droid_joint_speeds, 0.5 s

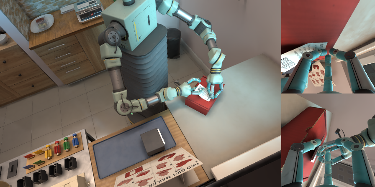R joints 35 37 -74 103 -1 -8 71, 489 10 907, 51 82 -26, 43 1 90, 45, tips 0 -31 147, 26 15 146, -26 15 147. L joints 54 23 -70 81 78 -61 -77, 590 6 873, 30 -51 -81, 82 57 -5, 9, tips 0 13 147, 9 -7 146, -11 -6 147. Torso joints 461. Base. Camera 672 -642 1802, -44 37 -82, 79 59 -16

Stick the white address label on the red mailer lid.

[0.00, 0.00, 0.00, 0.00, 0.00, 0.00, 0.00, 0.69, 0.000, 0.002, -0.001, 0.000, 0.000, 0.000, 0.000, 0.000, 0.000, 0.00, 0.00, 0.00, 0.00, 0.00, 0.00, 0.00, 0.88, 0.000, 0.000, 0.000, 0.003, 0.000, 0.000, 0.000, 0.000, 0.000, 0.000, 0.000, 0.000, 0.000]
